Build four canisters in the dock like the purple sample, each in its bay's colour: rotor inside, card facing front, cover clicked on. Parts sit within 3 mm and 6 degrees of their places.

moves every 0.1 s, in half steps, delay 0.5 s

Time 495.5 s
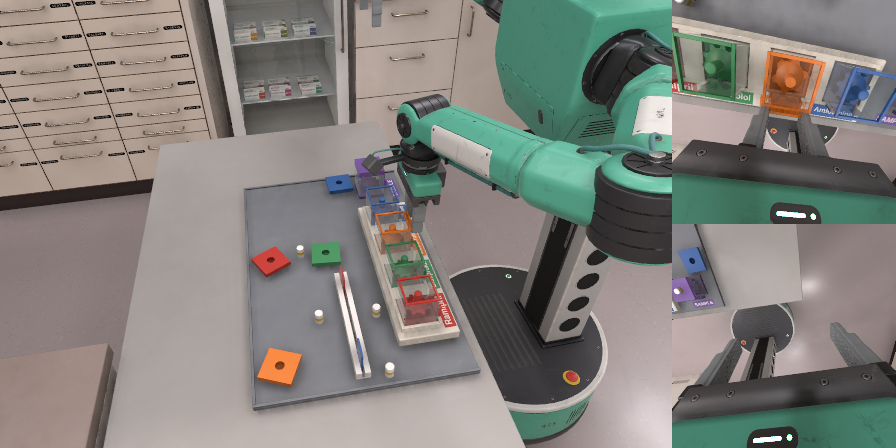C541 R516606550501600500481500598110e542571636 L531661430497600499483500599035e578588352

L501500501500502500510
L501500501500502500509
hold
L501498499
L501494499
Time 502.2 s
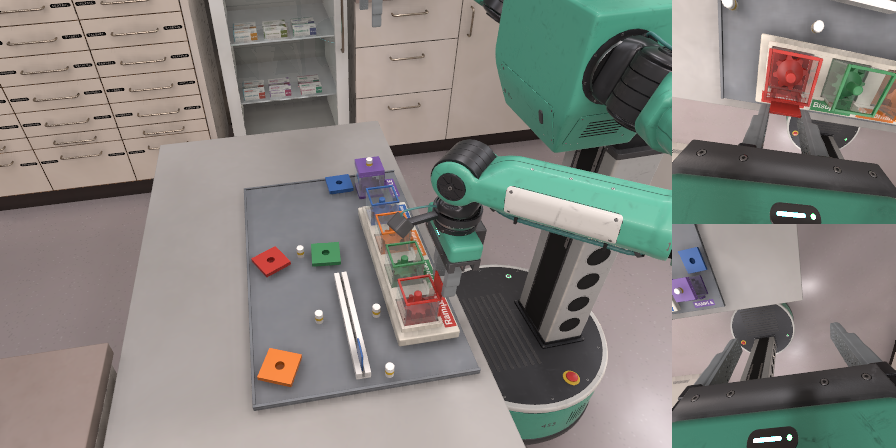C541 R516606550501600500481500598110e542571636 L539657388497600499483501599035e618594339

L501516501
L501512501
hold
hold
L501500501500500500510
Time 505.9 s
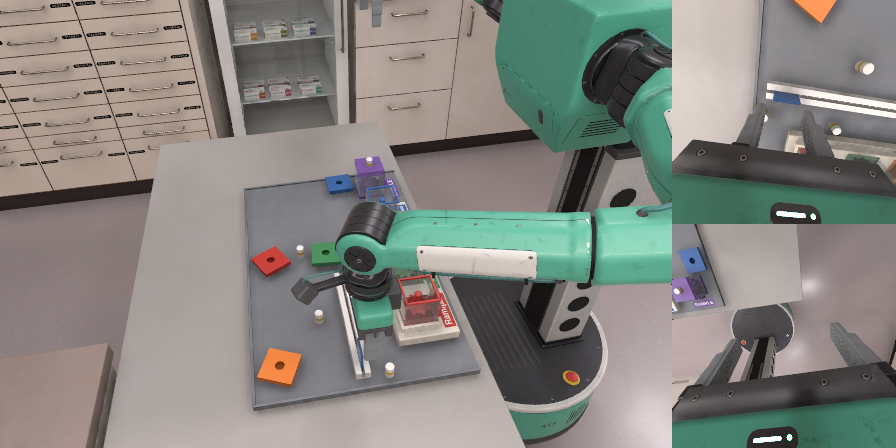C541 R516606550501600500481500598110e542571636 L507665366499600499485501599044e596593344

L501512501500500500500
L501504501
hold
hold
L503498500500500500486
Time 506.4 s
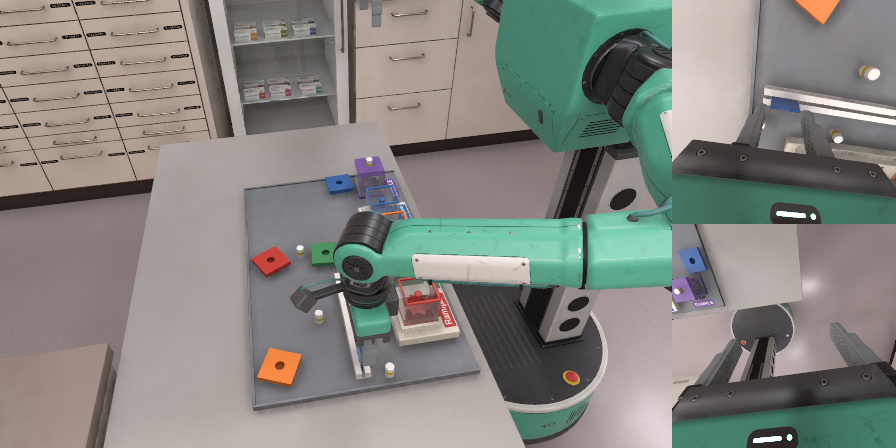C541 R516606550501600500481500598110e542571636 L506670366500600500484500599044e594595344

hold
hold
hold
L501490501
L501476501500500500494
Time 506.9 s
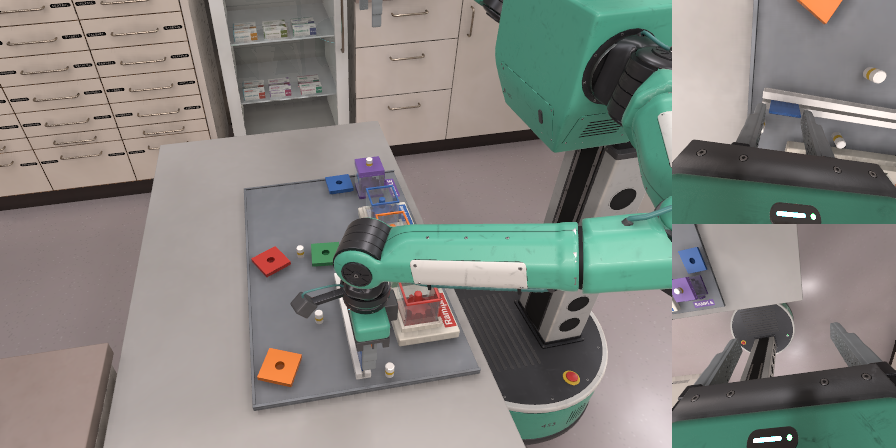C541 R516606550501600500481500598110e542571636 L506672366500600500484500599044e594595344

L501452501
L503428506
L508414521e500468503
L514410546
L522422573
L528448595
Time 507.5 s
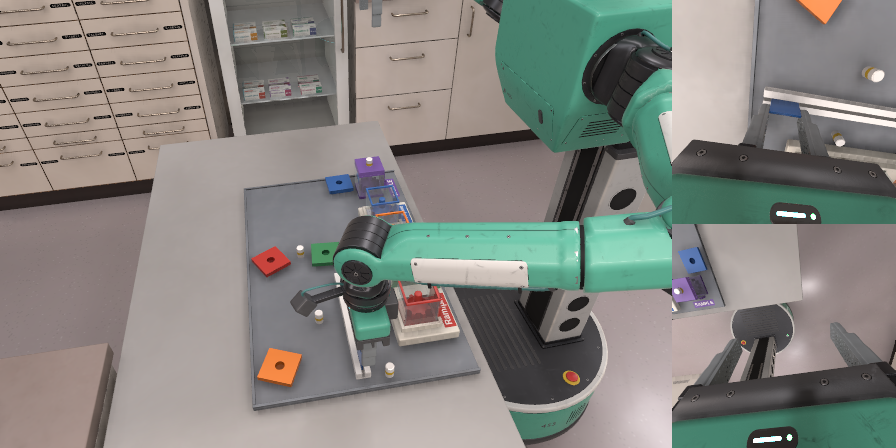C541 R516606549501600500481500598110e542571636 L506670366500600500484500599035e594595344

L528474607
L530492611
L531498609e468486514
L533500611
L533498611
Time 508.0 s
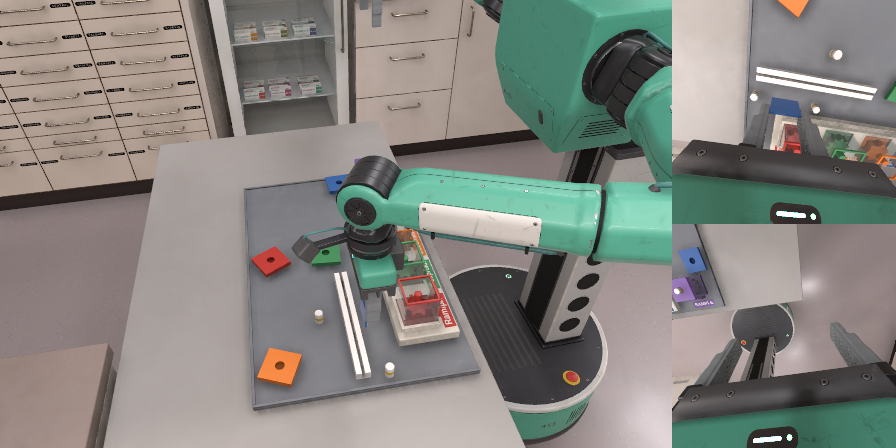C541 R516606550501600500481500598110e542571636 L509651375499600500484500599035e596588344

L533498614
L531498609e441480533
L531498609
L531498609
L533500611
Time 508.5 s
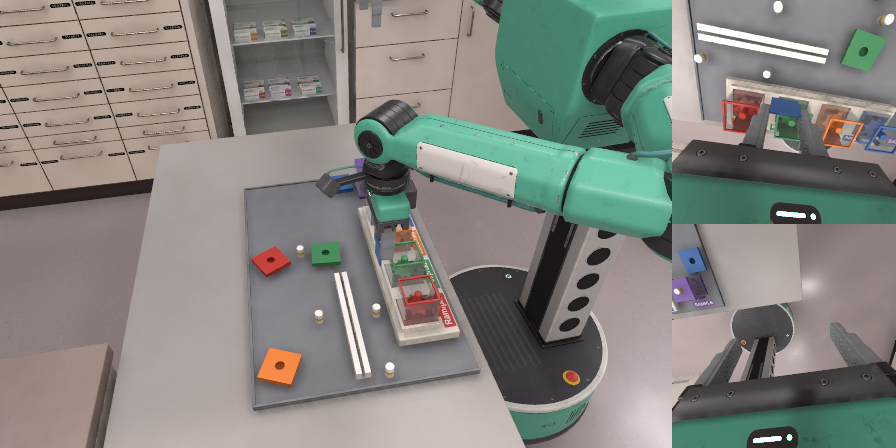C541 R516606550501600500481500598110e542571636 L516648403500600499484501599035e589585347

L530498602501500501500
L525498587
L519508559e457492539
L511524529500500500500
L506536508
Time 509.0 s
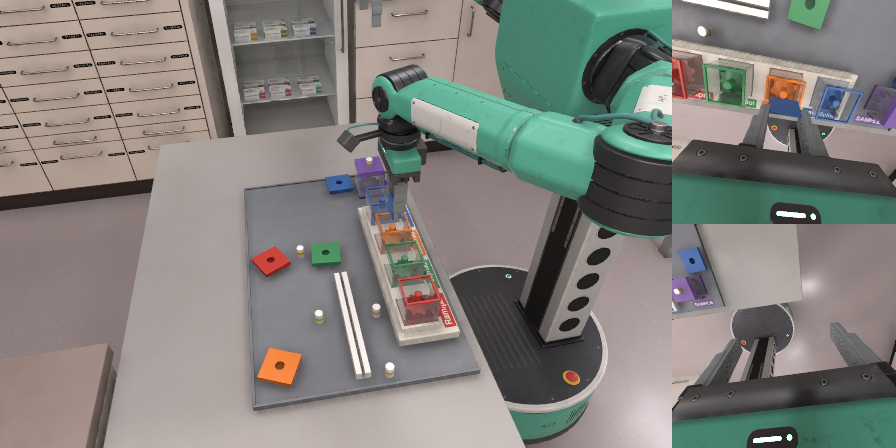C541 R516606550501600500481500598110e542571636 L523648431500600499484501599035e574581356

L504542498
L503532497
L501516499
hold
hold
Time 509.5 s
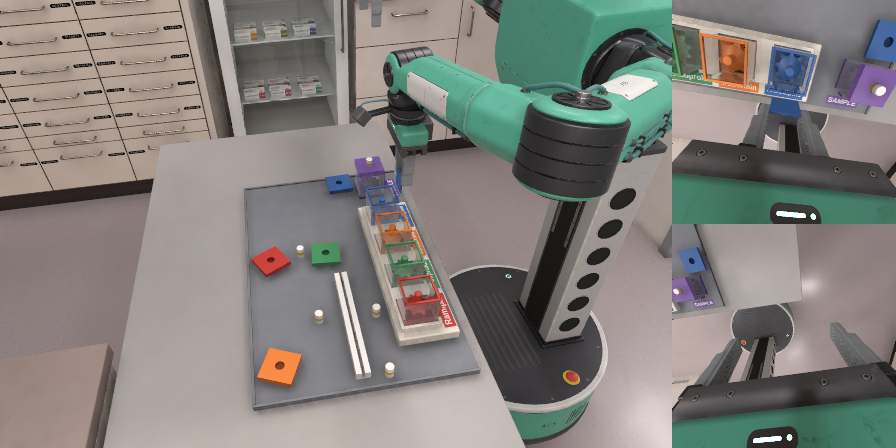C541 R516606550501600500481500598110e542571636 L528650451499600499484500599035e561578366

hold
hold
hold
L503498497
hold
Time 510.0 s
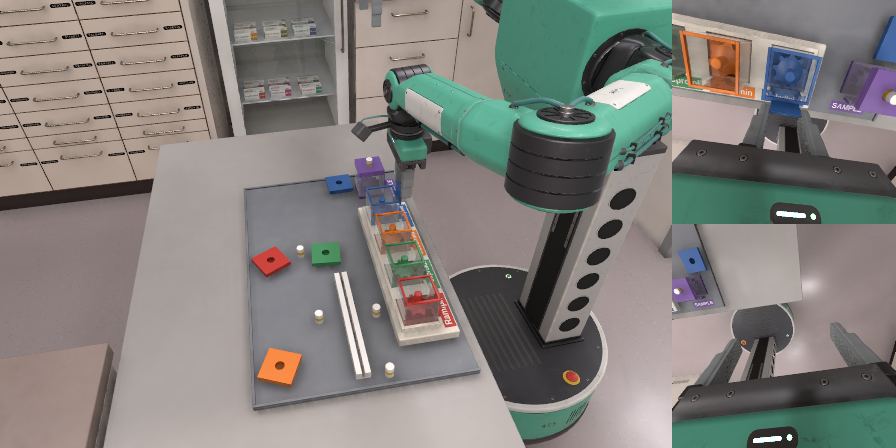C541 R516606550501600500481500598110e542571636 L528657451499600500483500599035e559582366

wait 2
L499502499
L499506499500500503500
L499508499
L501510499
L501512499
L503516500
L503518500
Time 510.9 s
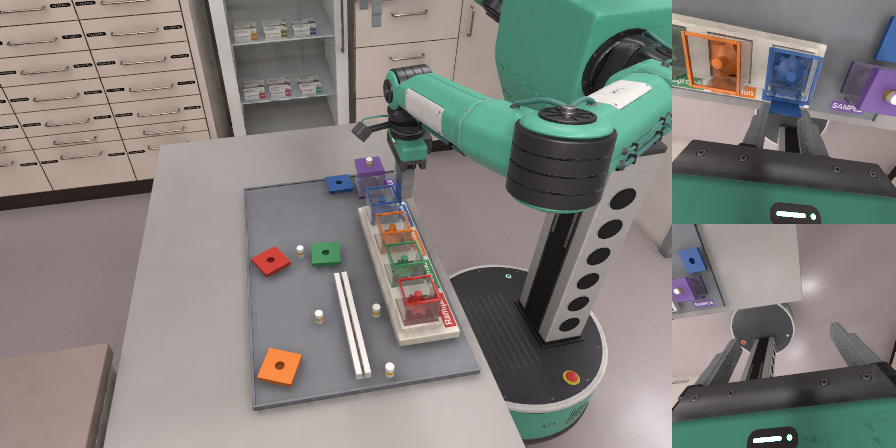C541 R516606550501600500481500598110e542571636 L528657450499600500484500599035e560582366

L503520500
L501516499
L501512499
L503506500
L503502500
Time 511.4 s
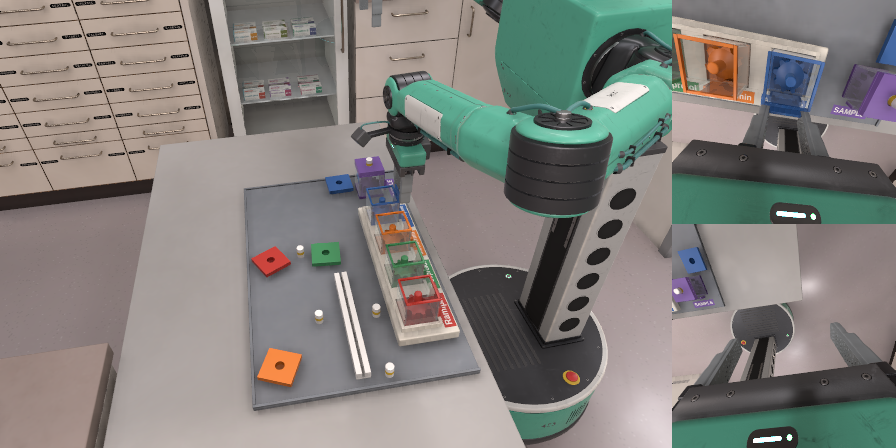C541 R516606550501600500481500598110e542571636 L527660450498600499483500599035e559584366

hold
hold
L503500500500500500510
L503500500500500500509
hold
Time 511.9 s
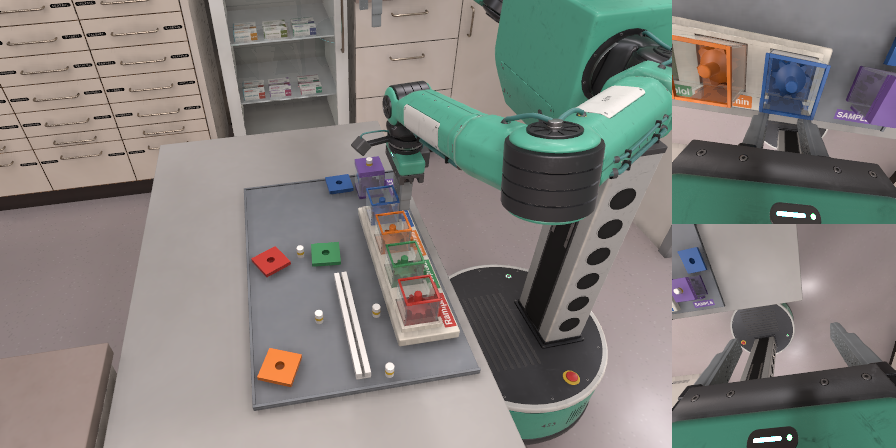C541 R516606550501600500481500598110e542571636 L527664450498600500483500599035e559587366

L501498499
L501486499
L501462499
L503452500e506470503
L503460500
L493476510500500500503
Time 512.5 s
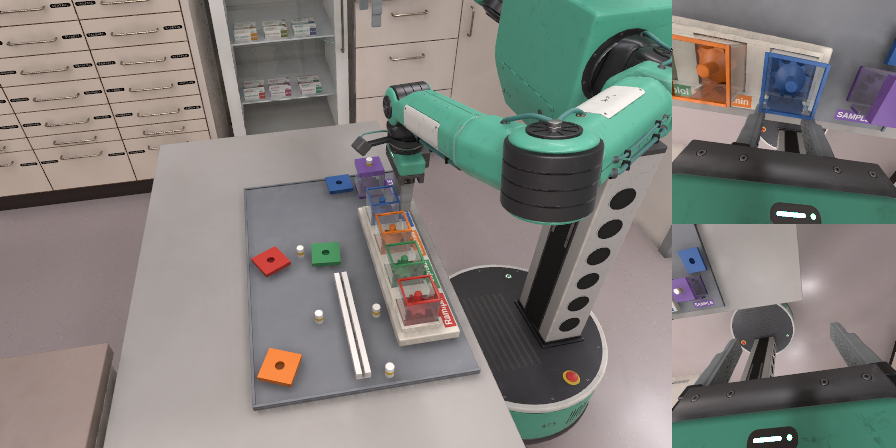C541 R516606550501600500481500598110e542571636 L527664450498600500483500599044e558587366

L477488525
L459496546500498500514
L442500564
L434500575501498499513
L431500578501498499500e439502582
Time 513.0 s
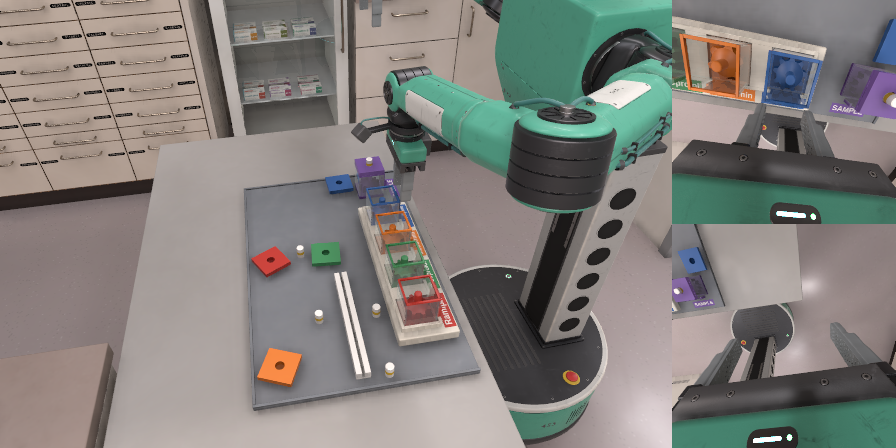C541 R516606550501600500481500598110e542571636 L527657450498600500484500599044e560582366

L431502578500498500500
L431506575
L435528571501498501500
L445560561
L463576542501498501500
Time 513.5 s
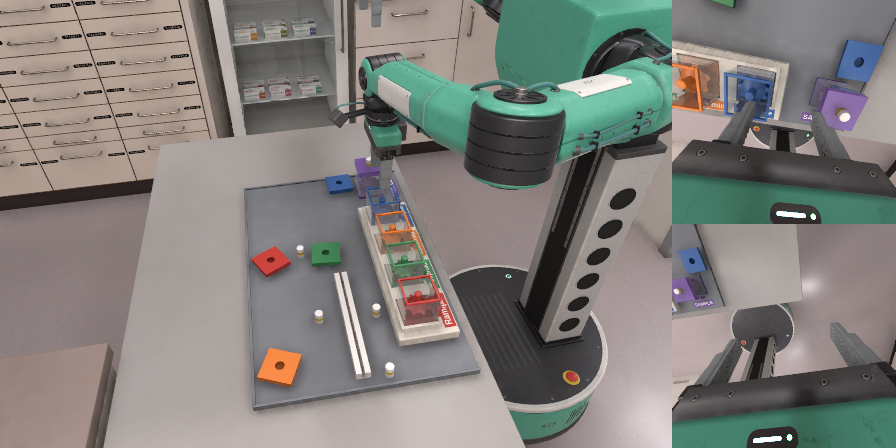C541 R516606550501600500481500598110e542571636 L515655463499600500482500598072e548582378

L482564519
L497540503
L503516497
hold
hold
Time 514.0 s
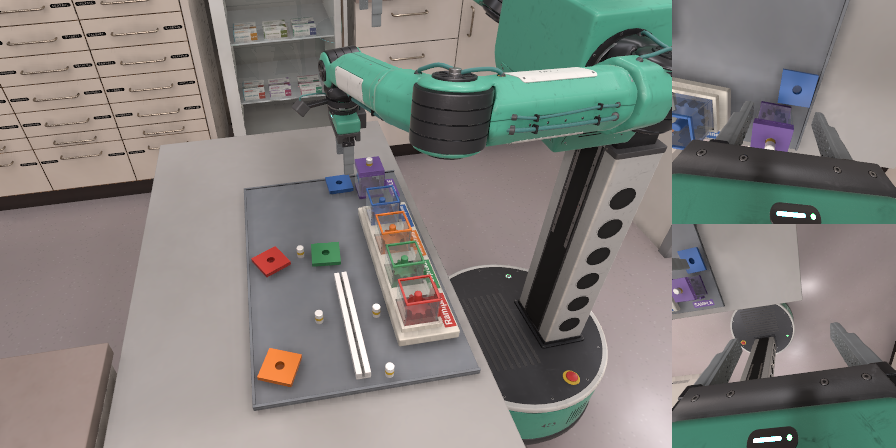C541 R516606550501600500481500598110e542571636 L498662482500600500481500598072e535587399

hold
L503508500
L503516500
L501524499
L501526499
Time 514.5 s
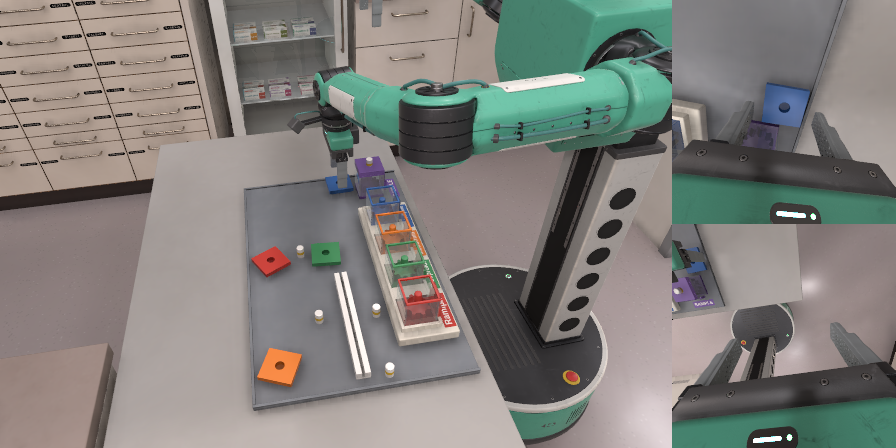C541 R516606550501600500481500598110e542571636 L495671484499600500480500598072e533593403

L503522497
L504512498
hold
hold
L501498499500500500472
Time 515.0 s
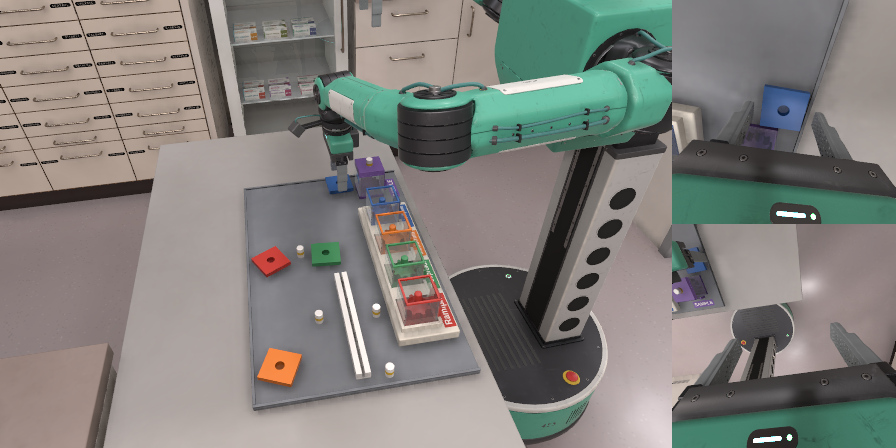C541 R516606550501600500481500598110e542571636 L495674485499600500480500598072e533594403

hold
hold
hold
L503494497
L503474497e501482499
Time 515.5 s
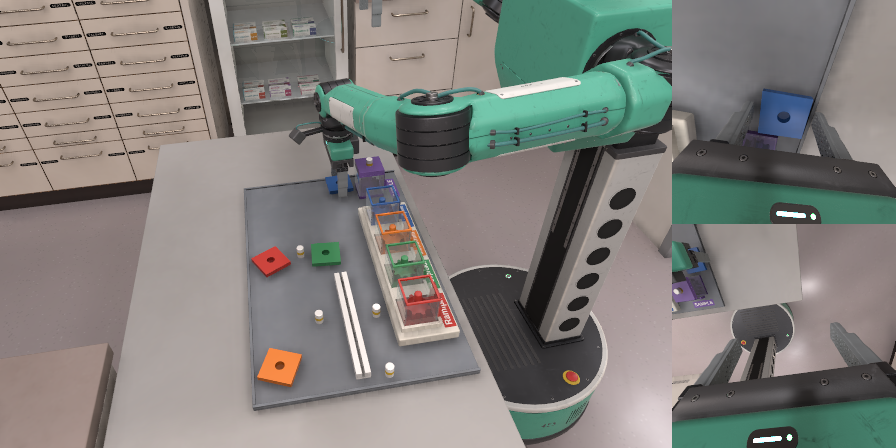C541 R516606550501600500481500598110e542571636 L495678485499600500480500598072e532596404

L501446499
L503414500
L504398498
L507404490
L515426478
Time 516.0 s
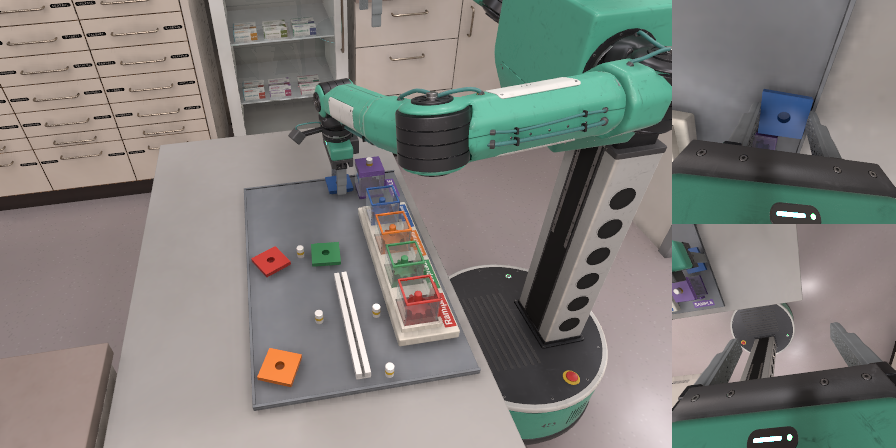C541 R516606550501600500481500598110e542571636 L495678484499600500480500598055e532596404

L533460448
L549484419500502500500e539486427
L560498402e553494407
L564498398e560496408
L565500399499502499500e565500408
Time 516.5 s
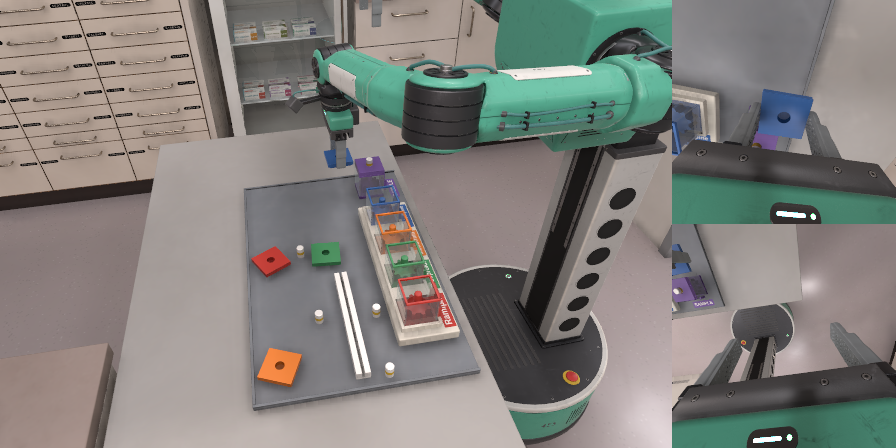C541 R516606550501600500481500598110e542571636 L495660484499600500480500598055e534585401

L561500404e570502412
L547500427500502497500e556504435
L531500452
L516498477
hold
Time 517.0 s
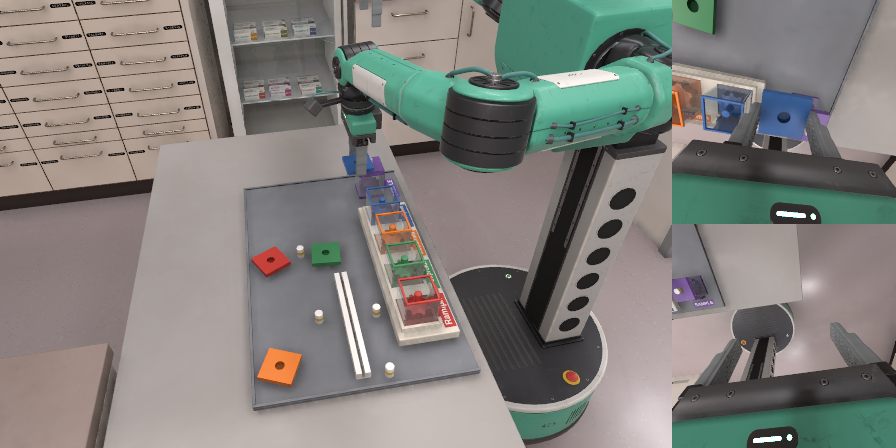C541 R516606550501600500481500598110e542571636 L507652465498600500481499598055e546581382

hold
hold
L501504499500502503500
L501510499
L501516499500502500500
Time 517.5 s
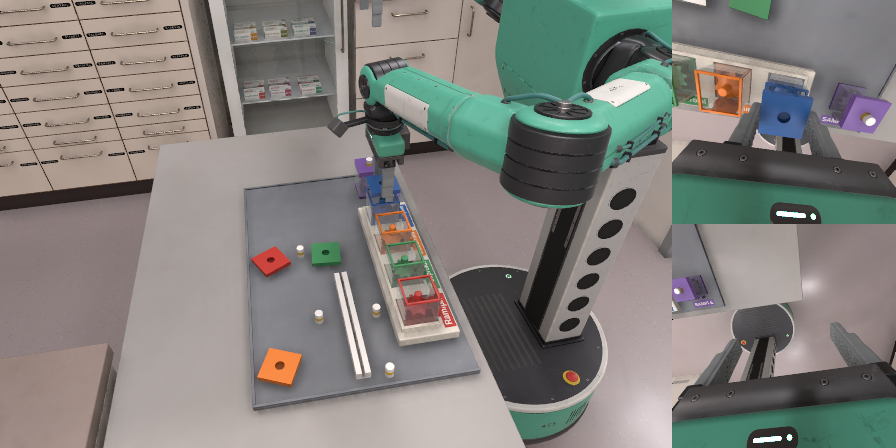C541 R516606550501600500481500598110e542571636 L518653449500600500482500598055e559581367

L501518501
L501516501
L503512500
L501512499
L501512499
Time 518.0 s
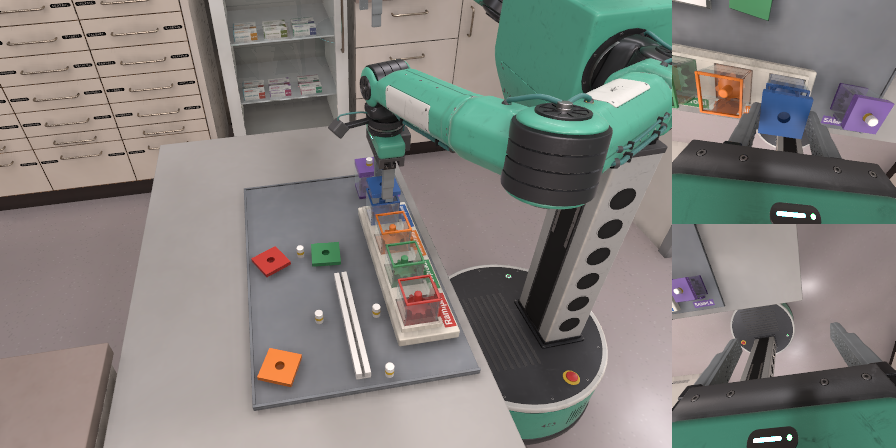C541 R516606550501600500481500598110e542571636 L518654449499600500483500599055e559582367

L501514499
L501518499
hold
hold
L503508497
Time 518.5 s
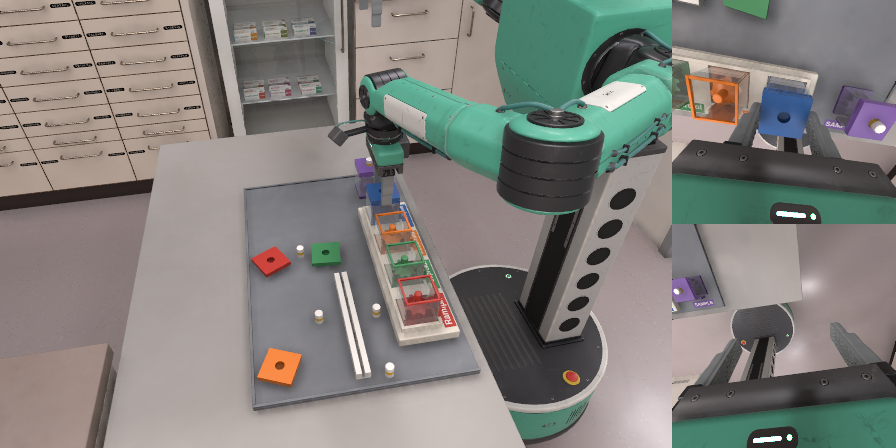C541 R516606550501600500481500598110e542571636 L518657449499600500484500599055e558584367

L504502498
L504500498
hold
hold
hold
L503500500500500500511
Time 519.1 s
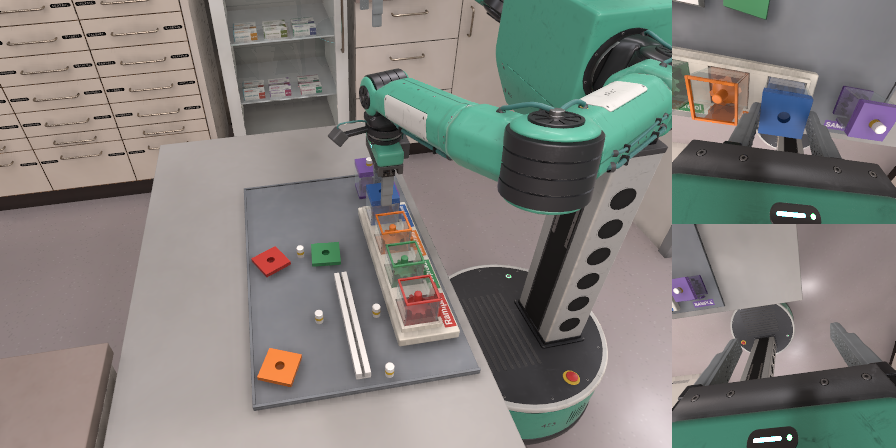C541 R517606550501600500481500598110e542571636 L518658449499600500484500599055e558584367

hold
L501500499
hold
L501494499
L503474500
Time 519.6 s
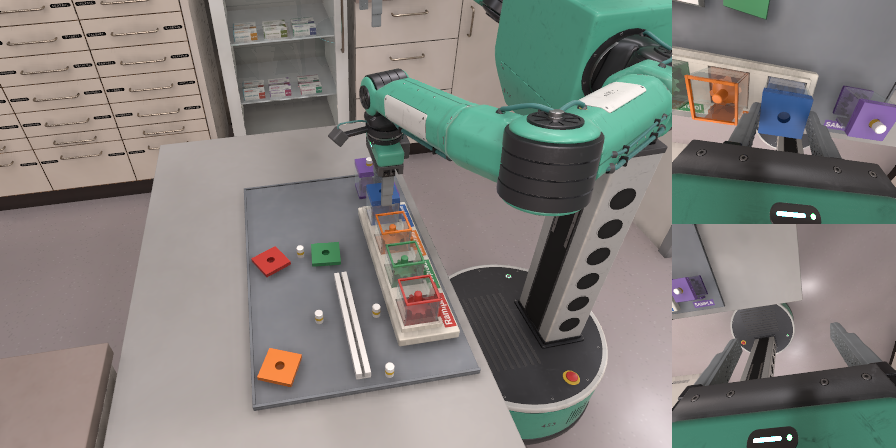C541 R516606550501600500481500598110e542571636 L518658449499600500484500599055e558584367

L497454497
L480456489500496500500e504478501
L460472478500488500503e501488501
L435486469500482500500e495498506
L418500461500478500500e489506509
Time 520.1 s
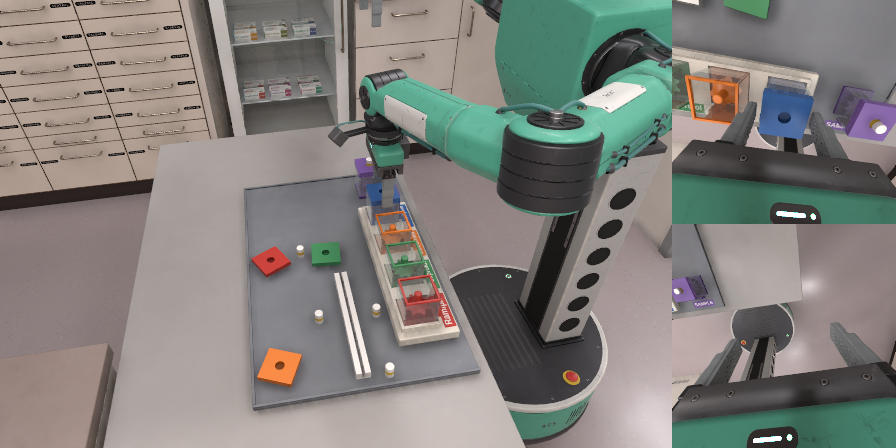C541 R516606550501600500481500598110e542571636 L518658449499600500484500599066e558584367

L411516457500478500500e483516512
L410530456500476500505e478520518
L410542456499476501500
L410552456499476501500
L410556456499476501500
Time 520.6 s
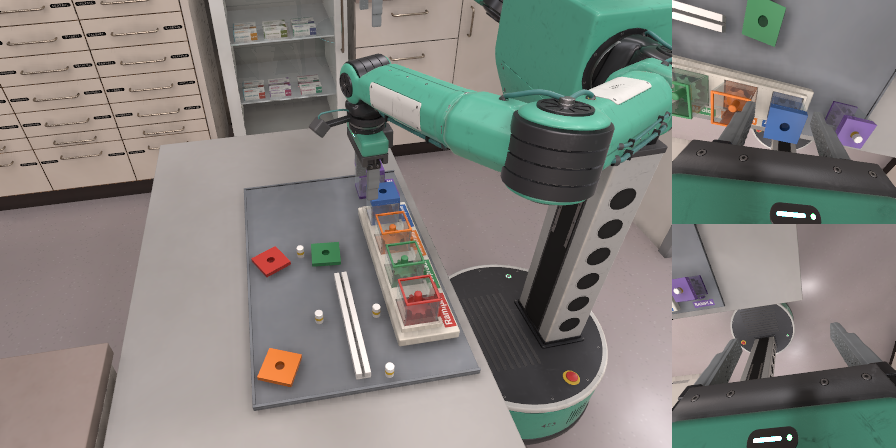C541 R516606550501600500481500598110e542571636 L507649444499600500475500597069e559581367

L410558456499476501500
L413552459499478501500
L418546461500478503500
L440532471500484503500
L464518483500490503500
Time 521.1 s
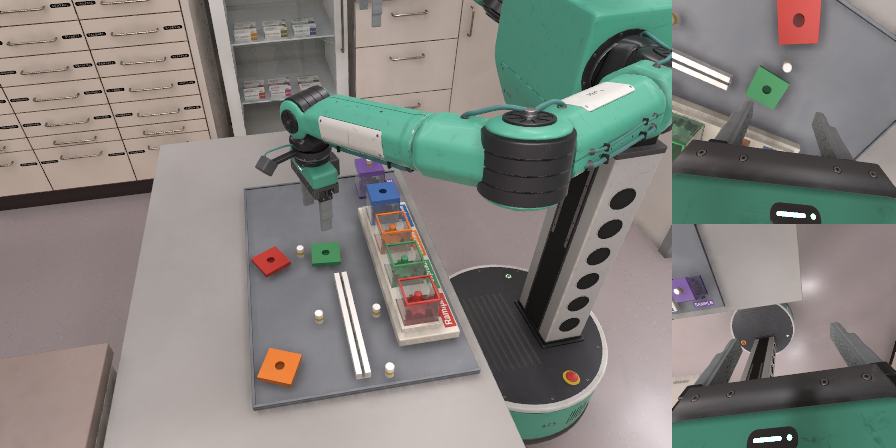C541 R516606550501600500481500598110e542571636 L483659432500600500455500589074e553586372

L486506492
hold
hold
hold
L501508499
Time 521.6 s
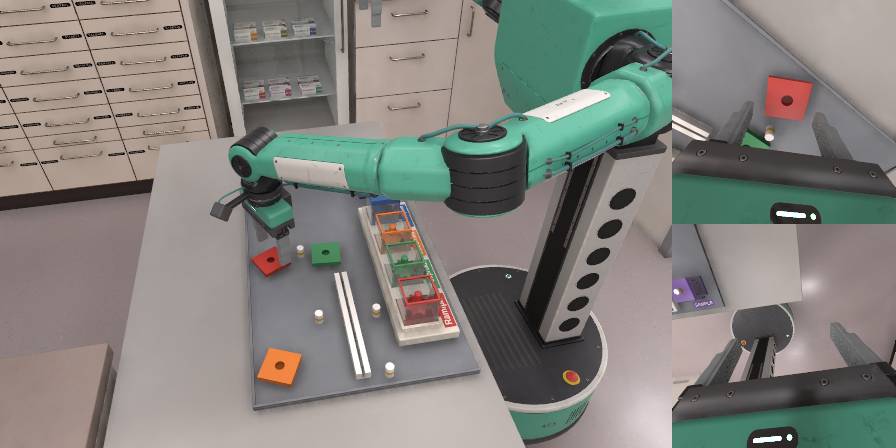C541 R516606550501600500481500598110e542571636 L464671423501600500440501580074e545596381

L500518500
L503526500
L503526500
L503520500
L503512500
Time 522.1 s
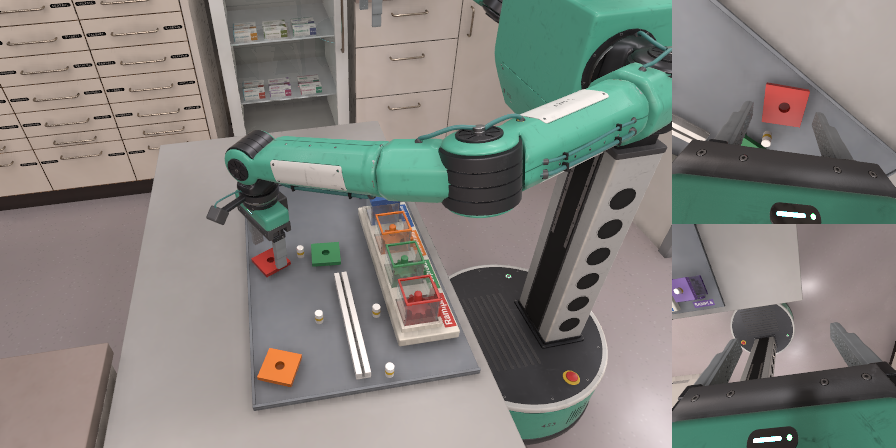C541 R516606550501600500481500598110e542571636 L462671422500600500439500579074e544596382

hold
hold
L501498499500500500470
hold
hold
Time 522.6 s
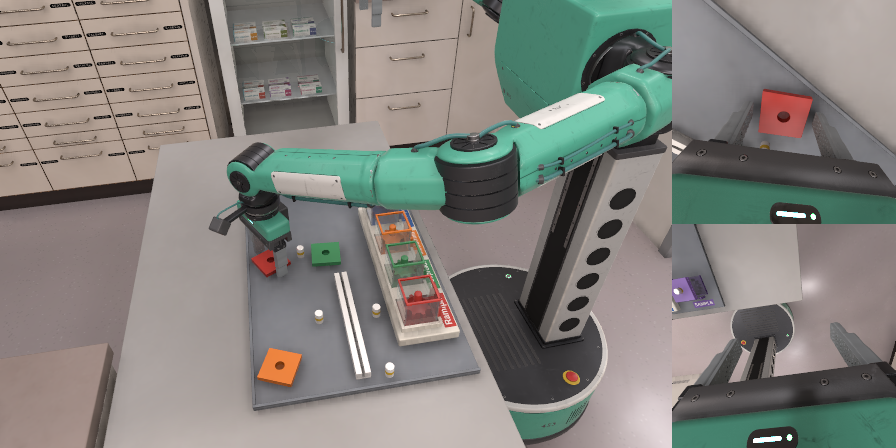C541 R516606550501600500481500598110e542571636 L462677422500600500439500579074e543600382

hold
L503496500
L503484500
L503466500e500478503
L504440498
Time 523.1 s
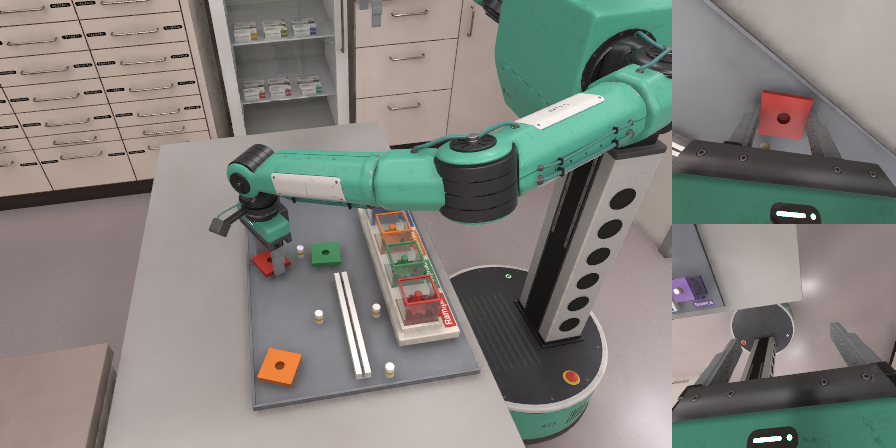C541 R516606550501600500481500598110e542571636 L462678422500600500439500579055e543600382

L510418495
L528408485500504500500
L552412472499510499500
L574434457499516499500
L588458448501520499500
L596482445501520499500
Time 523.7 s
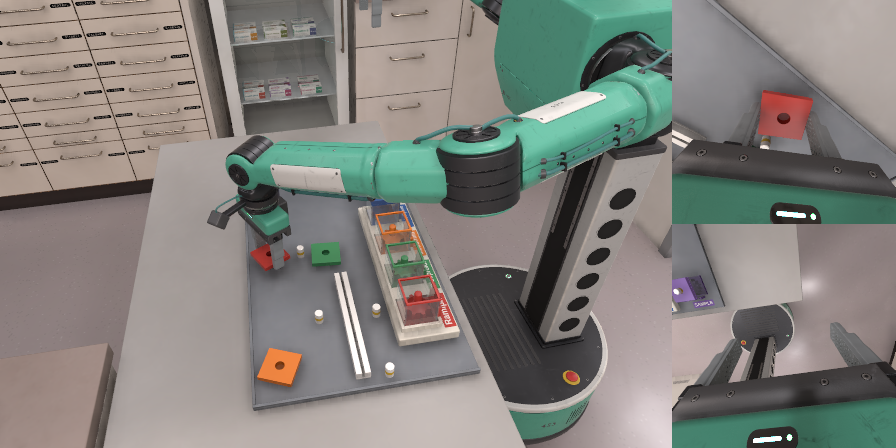C541 R516606550501600500481500598110e542572636 L462672422500600499439500579055e544596382

L596494445501520499500
L598500446500520497500e580496436
L596500448500520497500
L596500448499520499500
L596502448500520500500
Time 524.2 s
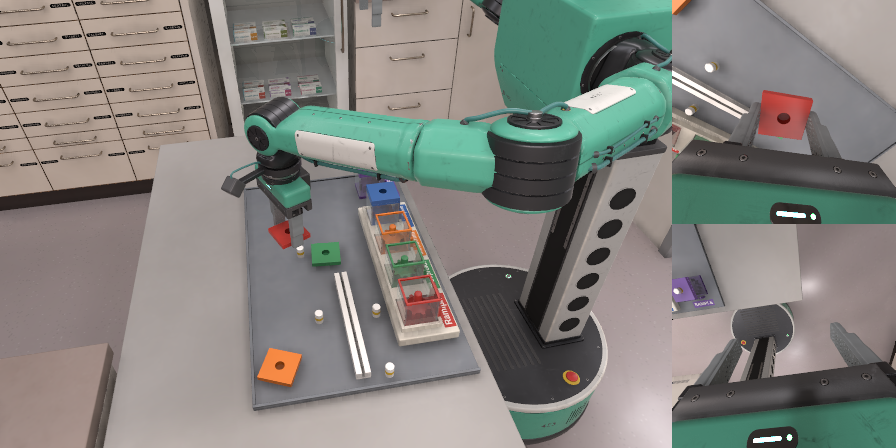C541 R516606550501600500481500598110e542572636 L476653415499600499447500585055e556586369

L595498446501520499500
L595498446501520499500
L592498449500520500500
L585498454499518499500
L561498467499514499500
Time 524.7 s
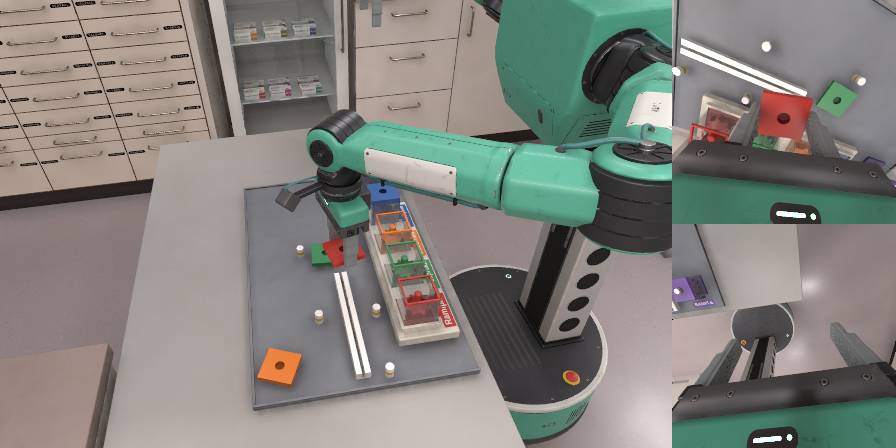C541 R516606550501600500481500598110e542571636 L501653401500600499463501593055e578586352

L536500482
L515500492501504499500
hold
L501498501500500500500
hold
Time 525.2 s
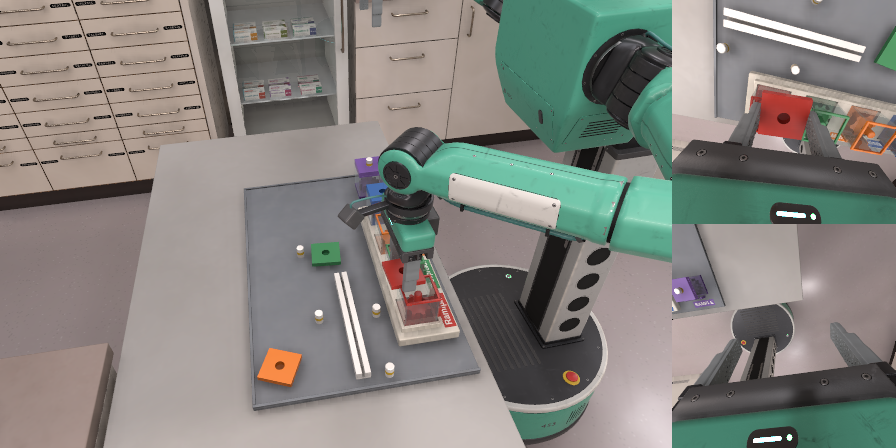C541 R517606549501600500481500598110e542571636 L524653388499600499480501598055e604591342

hold
hold
hold
hold
hold
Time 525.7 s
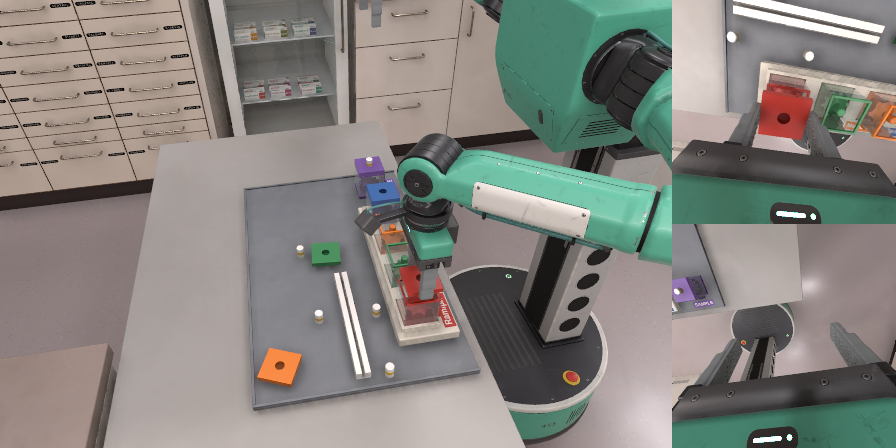C541 R516606550501600500481500598110e542571636 L529653386500600500484500599055e609592341

L503496503
hold
L501498501
hold
L501502501
L501506501e492492503
L500512503
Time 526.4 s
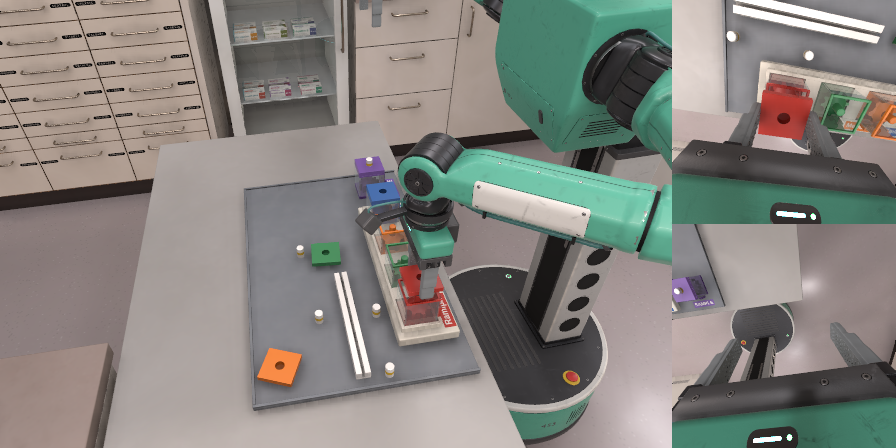C541 R516606550501600500481500598110e542571636 L529653386500600500483500599055e609592340

L499514501
L501516501
L503514500
L503512500
L501512501
L501512501
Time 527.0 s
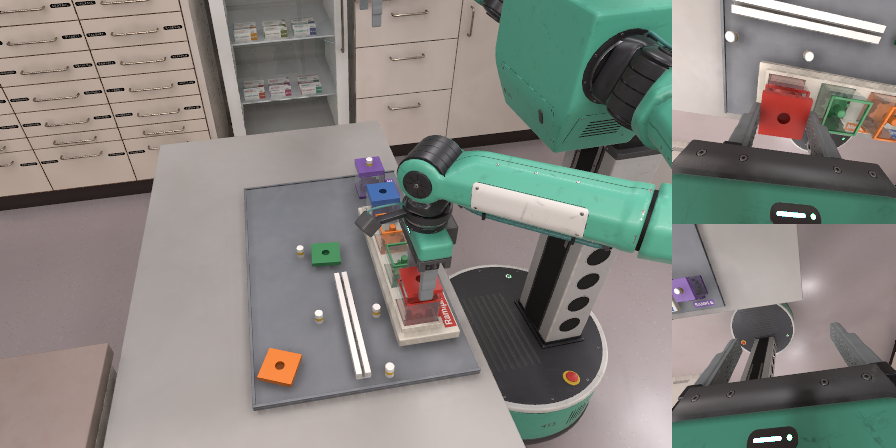C541 R516606550501600500481500598110e542571636 L529654386500600500483500599055e609591341

L501516501
L501516501
hold
L503512500
L503504500
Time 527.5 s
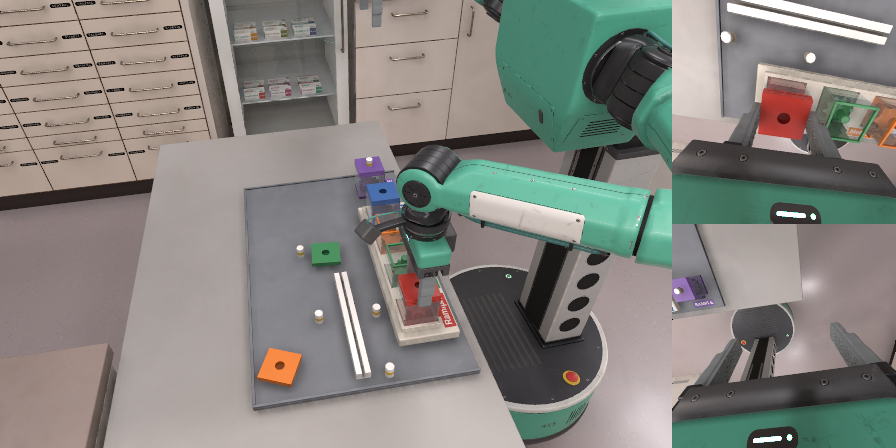C541 R516606550501600500481500598110e542571636 L528658386500600500483500599055e608592341

L503500500
hold
hold
L503498500
hold
hold
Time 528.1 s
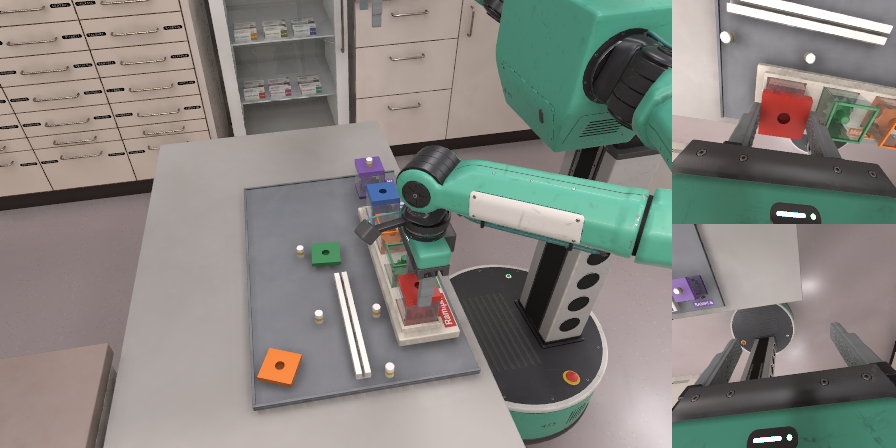C541 R516606550501600500481500598110e542571636 L528658386500600500483500599055e608592341

hold
L501498501500500500511
hold
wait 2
L501496501
L501480501
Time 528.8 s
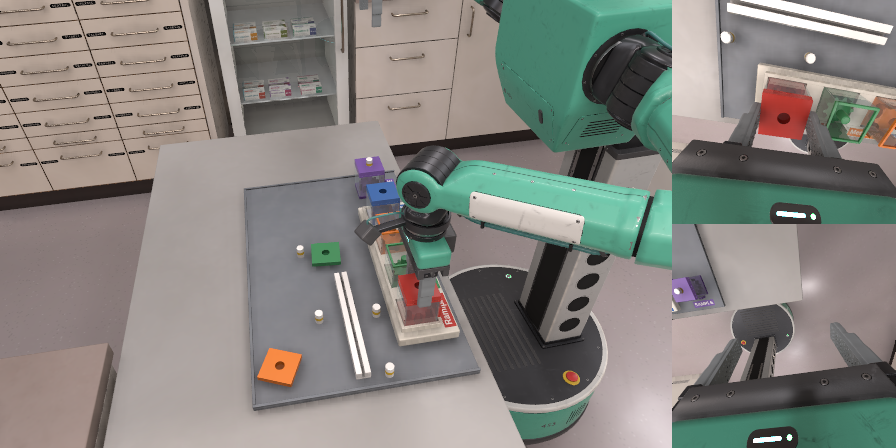C541 R516606550501600500481500598110e542571636 L528658386500600500483500599055e609592341

L500458500
L486454495499490501500
L466466487500478500503
L440484476499464499500
L418496467499452499504
L410512464500446500500e431492520
L407526464499444501503e427494525
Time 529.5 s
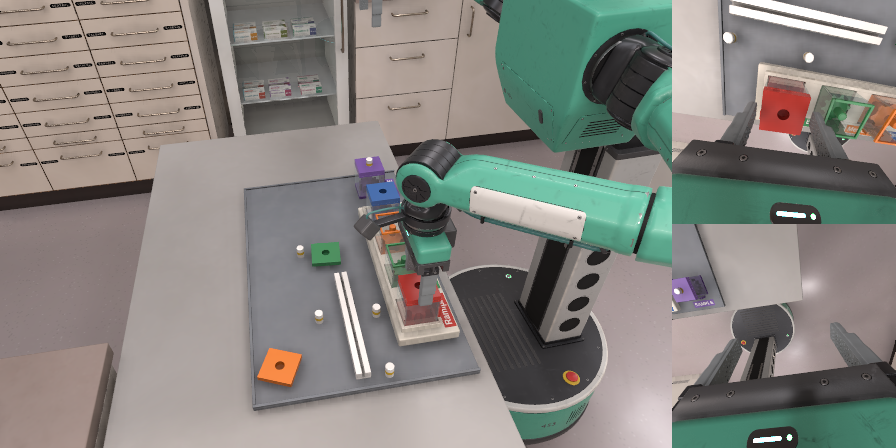C541 R516606549501600500481500598110e542571636 L528654386500600500483500599066e609591341

L410540464499444501500e424504528
L407550464499444501500e420514532
L407556462499444501500e418514538
L408556463499444501500
L408554463499444501500
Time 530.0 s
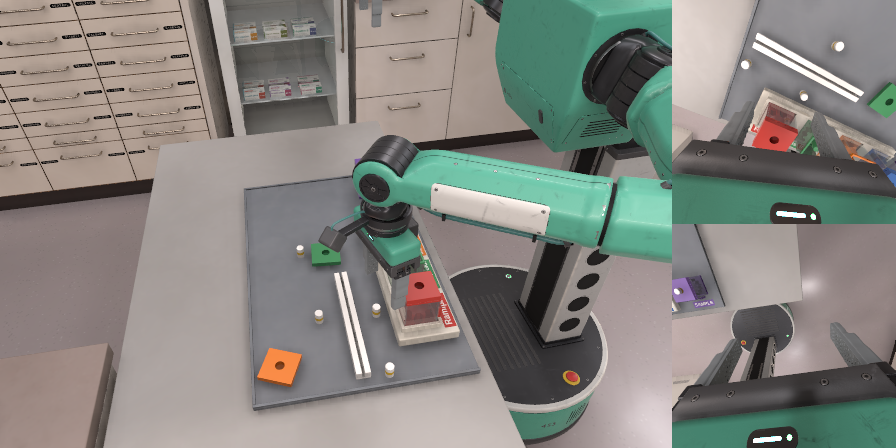C541 R516606550501600500481500598110e542571636 L512651379501600500451500587071e597589344

L411548466497448503500
L434534474497460503500
L460520484500474503500
L483506492500488503500
hold
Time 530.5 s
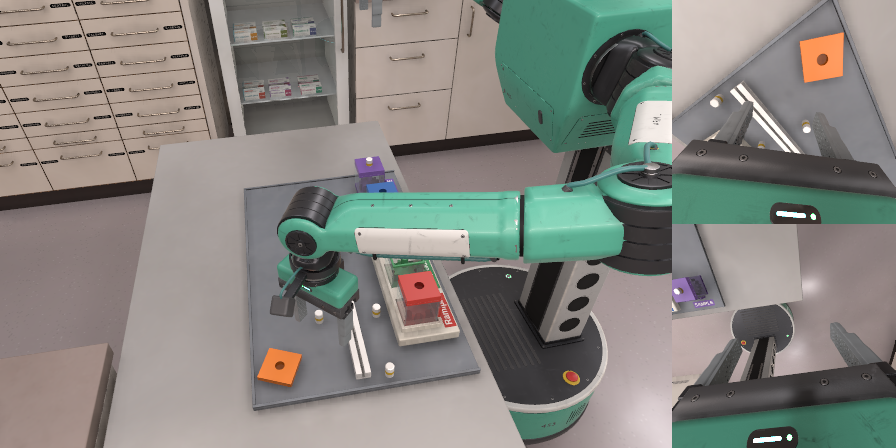C541 R516606550501600500481500598110e542571636 L490662370501600500418501557074e577591352

hold
hold
L500508500
L500518500
L501526501
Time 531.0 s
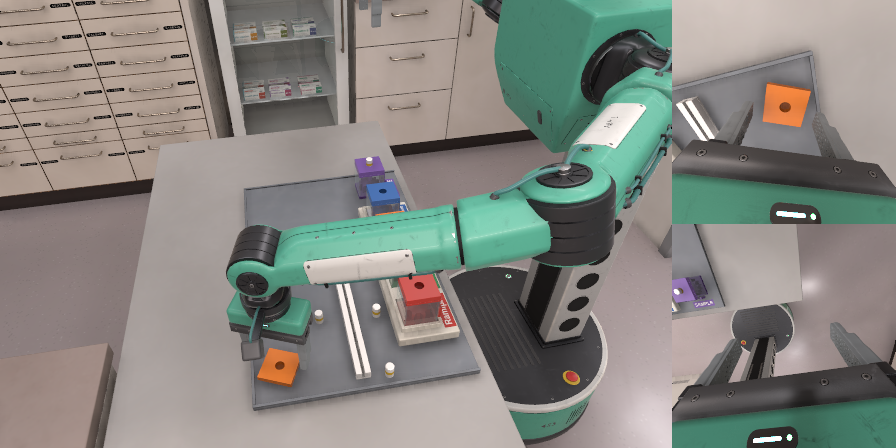C541 R516606550501600500481500598110e542571636 L473671363501600500403501525074e563597361

L501524501
L503520500
L503512500
hold
hold
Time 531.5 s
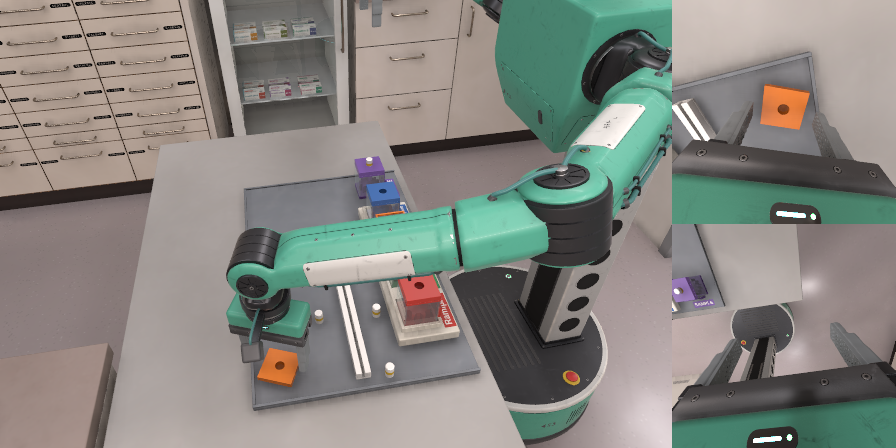C541 R516606550501600500481500598110e542571636 L472673363500600500403500525074e563598361

L501498501499498501470
hold
L503498500500500500500
hold
L503494503
